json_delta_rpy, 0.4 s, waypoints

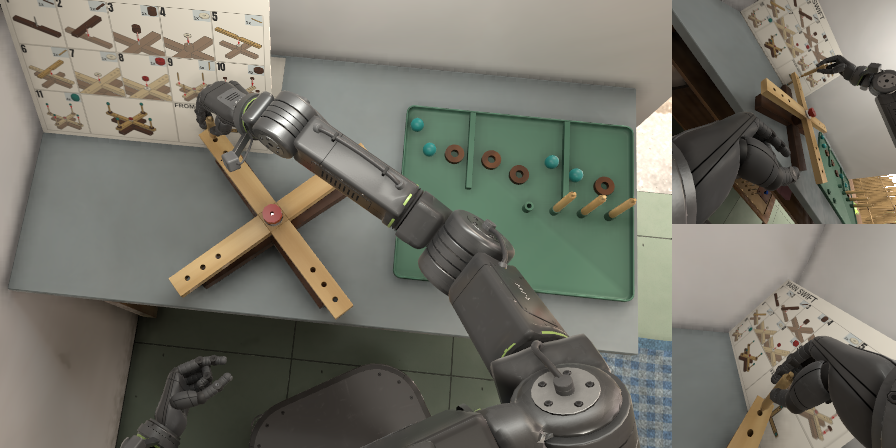R 640 -18 166, 12 34 -93, 94 26 22, 5, tips 12 28 104, 20 44 105, 4 47 105, -9 36 47, -18 35 43. L 287 110 107, 1 -100 1, -91 0 41, 8, tips 12 -25 105, 13 -54 106, 6 -37 62, -8 -33 55, -18 -33 50. Base. Camera 186 -37 1130, 23 -10 -97, -40 -92 0

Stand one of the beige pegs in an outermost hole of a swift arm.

{"right": {"position": {"x": 2.7, "y": 1.7, "z": -10.0}, "rotation": {"roll": -2.8, "pitch": -0.1, "yaw": 0.0}, "grip": 0.00, "thumb": {"thumb_x": -1.5, "thumb_y": 7.4, "thumb_z": -2.1}, "index": {"index_x": -0.6, "index_y": -1.8, "index_z": -1.1}, "middle": {"middle_x": -0.1, "middle_y": -7.0, "middle_z": -3.2}, "ring": {"ring_x": -0.3, "ring_y": -0.6, "ring_z": -0.3}, "little": {"little_x": 0.6, "little_y": -0.8, "little_z": 0.6}}, "left": {"position": {"x": -0.1, "y": -0.1, "z": 0.0}, "rotation": {"roll": 0.1, "pitch": 0.0, "yaw": 0.0}, "thumb": {"thumb_x": -0.1, "thumb_y": 0.0, "thumb_z": 0.0}, "index": {"index_x": -0.5, "index_y": -0.2, "index_z": 0.0}, "middle": {"middle_x": 0.0, "middle_y": 0.0, "middle_z": -0.5}, "ring": {"ring_x": -0.1, "ring_y": 0.0, "ring_z": 0.1}, "little": {"little_x": 0.3, "little_y": 0.0, "little_z": 0.0}}}
